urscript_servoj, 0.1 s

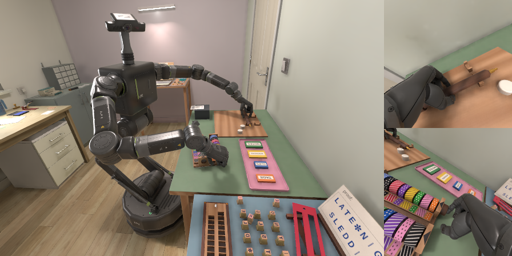R joints 55 46 -55 86 74 -54 8, 559 -206 42, -11 24 -97, 91 42 0, 18, tips 15 24 124, 15 70 126, 7 43 74, -10 40 66, -21 39 59. L joints 82 52 -97 71 70 -35 52, 637 353 35, 6 -25 -97, -96 -26 0, 12, tips 15 -26 124, 15 -64 125, 6 -43 74, -10 -40 66, -22 -39 59. Torso joints 263. Base. Camera 699 -814 547, -34 82 -46, 93 35 -6
servoj([0.9609, 0.8095, -0.9578, 1.5042, 1.2936, -0.9507, 0.1474]) # right
rq_move(207) # right
set_thumb([0.015, 0.024, 0.124]) # right
set_index([0.015, 0.070, 0.126]) # right
set_middle([0.007, 0.043, 0.074]) # right
set_ring([-0.010, 0.040, 0.066]) # right
set_little([-0.021, 0.039, 0.059]) # right
servoj([1.4292, 0.9075, -1.6937, 1.2453, 1.2261, -0.6148, 0.9043]) # left
rq_move(222) # left
set_thumb([0.015, -0.026, 0.124]) # left
set_index([0.015, -0.064, 0.125]) # left
set_middle([0.006, -0.043, 0.074]) # left
set_ring([-0.010, -0.040, 0.066]) # left
set_little([-0.022, -0.039, 0.059]) # left
set_torso([0.263])
set_base([0.000, 0.000, 0.0000])

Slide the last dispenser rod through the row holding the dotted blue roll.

servoj([0.9613, 0.8085, -0.9584, 1.5044, 1.2947, -0.9510, 0.1462]) # right
rq_move(206) # right
set_index([0.016, 0.070, 0.125]) # right
set_ring([-0.010, 0.040, 0.065]) # right
rq_move(230) # left
set_thumb([0.015, -0.027, 0.124]) # left
set_index([0.015, -0.063, 0.125]) # left
set_little([-0.021, -0.039, 0.059]) # left
set_base([0.000, 0.000, 0.0001])
